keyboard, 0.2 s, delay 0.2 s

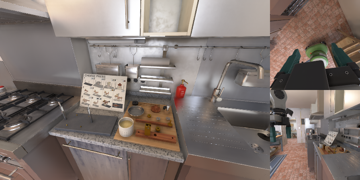R 452 226 -68, 0 100 0, 78 0 -63, 94. Base. Head 29 27. Camera 534, 0 45 89, 100 0 0

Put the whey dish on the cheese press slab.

B 7 -3 1.1
